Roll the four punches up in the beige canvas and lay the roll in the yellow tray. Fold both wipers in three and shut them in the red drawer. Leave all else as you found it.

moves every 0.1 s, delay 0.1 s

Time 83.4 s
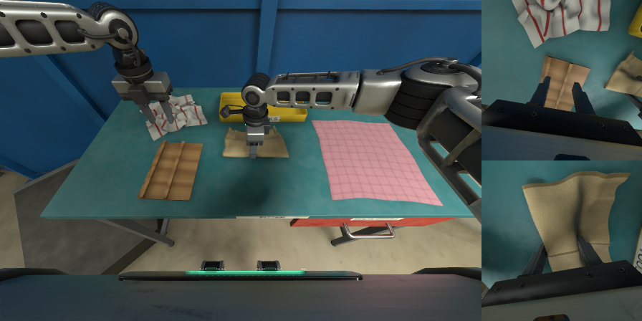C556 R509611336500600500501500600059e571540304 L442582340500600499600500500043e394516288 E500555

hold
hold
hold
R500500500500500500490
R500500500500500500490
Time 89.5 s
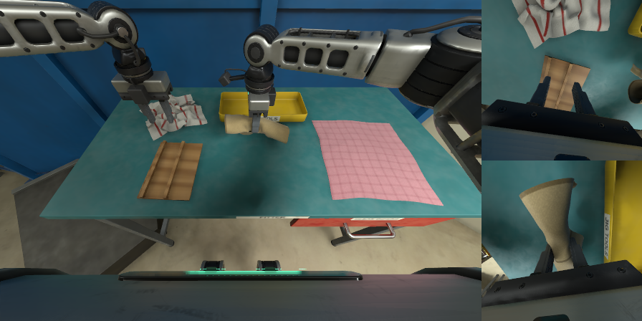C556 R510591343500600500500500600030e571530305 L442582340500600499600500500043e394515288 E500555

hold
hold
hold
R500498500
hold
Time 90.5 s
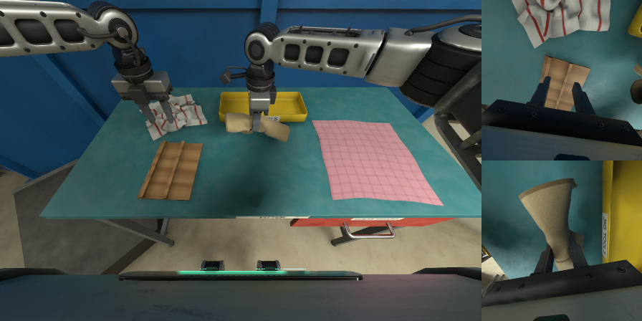C556 R510591343500600500500500600030e571529305 L442582340500600499600500500043e394515288 E500555

hold
hold
hold
hold
hold
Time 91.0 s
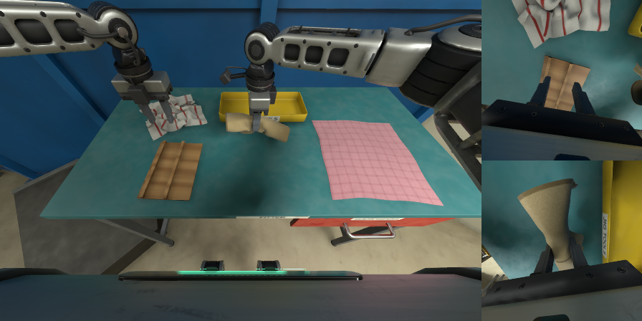C556 R510590343500600499500501600030e571529305 L442582340500600499600500500043e394515288 E500555

hold
hold
hold
hold
hold
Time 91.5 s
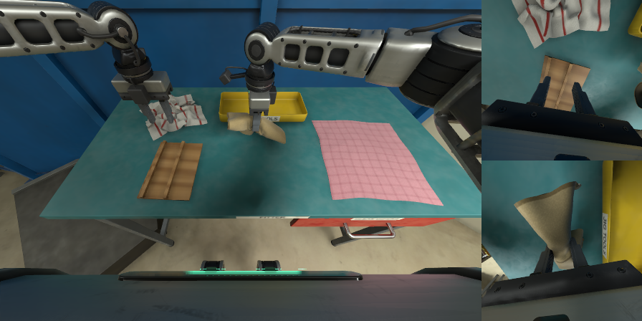C556 R510591343500600500500500600030e571529305 L442582340500600499600500500043e394515288 E500555

hold
hold
hold
hold
hold
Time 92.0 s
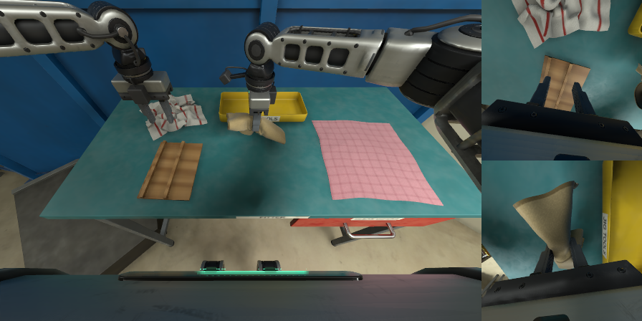C556 R510591343500600500500500600030e571529305 L442582340500600499600500500043e394515288 E500555

hold
hold
R503492508504500497500
R506486517507500494500
R507483521508500492500e490484501
R508485520508499492500e491487501
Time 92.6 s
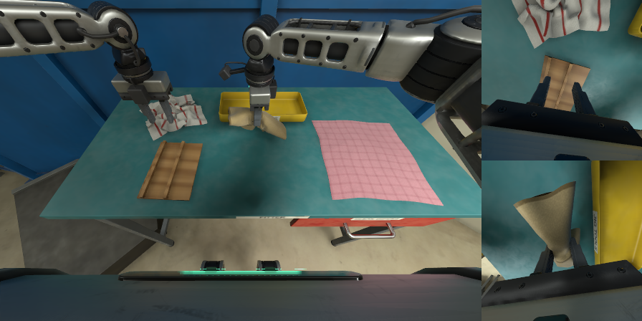C556 R512587348505600506500494600030e570527305 L442582340500600499600500500043e394515288 E500555

R508487523509499494500e494489500
R508491526509499496500e495492500
R509493527509499497500
R509493527509499497500
R509492527509499497500
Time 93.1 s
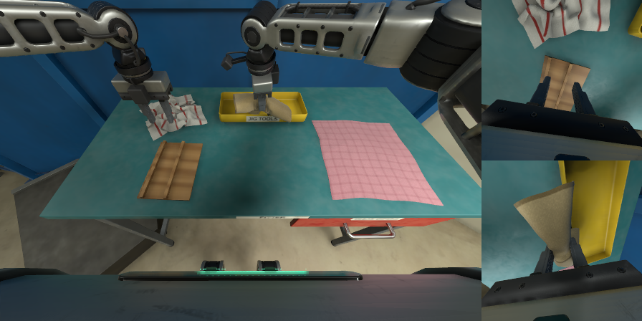C556 R517583361514597522498478598030e567523305 L442582340500600499600500500043e394515288 E500555

R508493527508498497500
R507496527509498498500
R506500528510499500500
R506502528510499501500
R506503526509498501500
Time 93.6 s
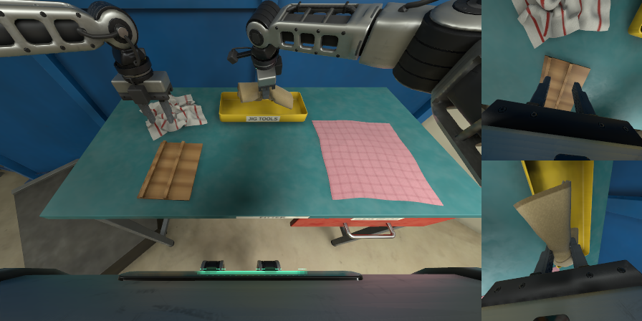C556 R521582376515591538495462593030e565524306 L442582340500600499600500500043e394515288 E500555

R504509519507499502500
R502516510505499503500e502507501
R501520505504499503500
R501519506504500503500
R500519507502500503500
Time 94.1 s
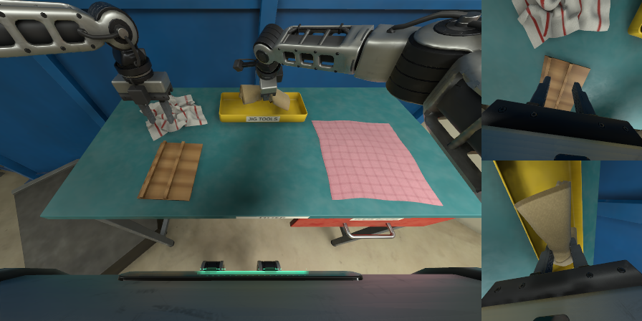C556 R523590384511587548495453588030e565528306 L442582340500600499600500500043e394516288 E500555

R500517510502500504500
R500516511502500504500
R500516511501500503500
R499514511501499503500
R499513511501499503500
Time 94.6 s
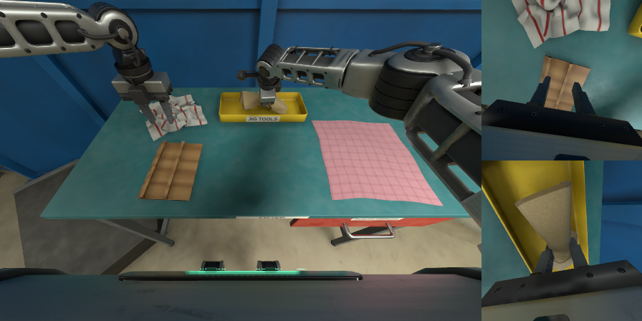C556 R523599389506587550498450587030e563536306 L442582340500600499600500500043e394516288 E500555

R501513511500500504500
R500512511500500504500
R500510509
R500507507
hold
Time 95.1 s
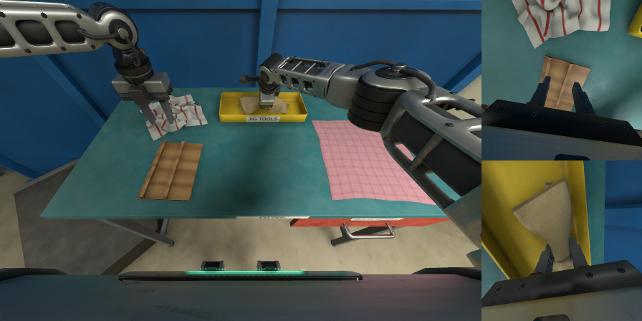C556 R523607395500587550500450587030e557542306 L442582340500600499600500500043e394516288 E500555

R500500501
hold
hold
R501500502500500500510
R501498503500500500517
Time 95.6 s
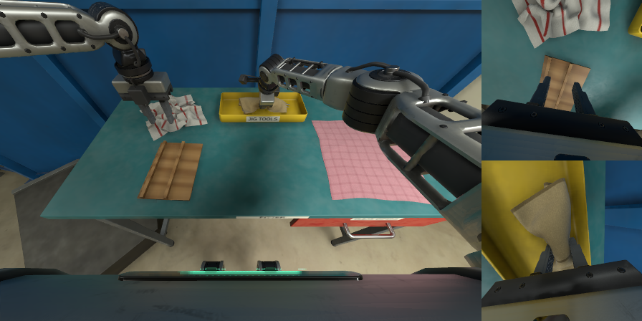C556 R523607395500587550500450587030e555543306 L442582340500600499600500500043e394516288 E500555

R500497504
R499497504
R499499503
R500499501
R500494497
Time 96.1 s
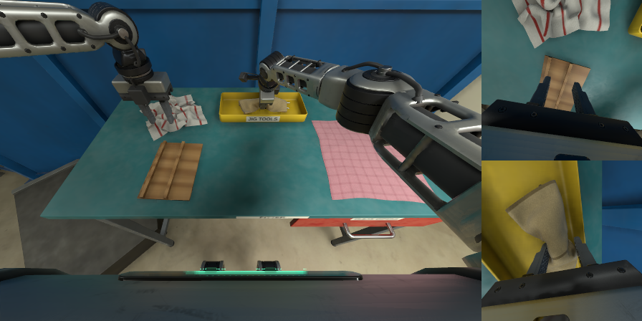C556 R523606397500587550500450587047e552543306 L442582340500600499600500500043e394516288 E500555

R500487494
R501482491
R501480488
R504478487e525481499
R510479488
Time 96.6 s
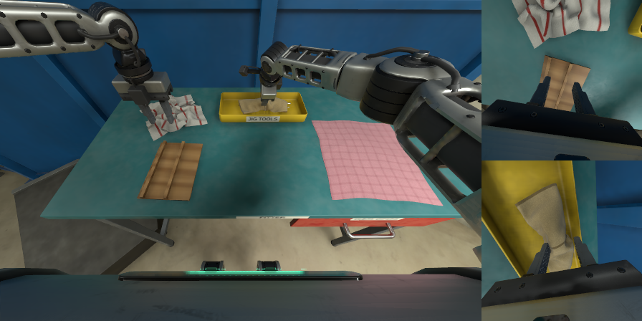C556 R523598393500586550500450586047e561538306 L442582340500600499600500500043e394516288 E500555

R519485493499500500500
R526492498498500501495
R530498501497500500500
R531501502496500500495
R531503502496500500500
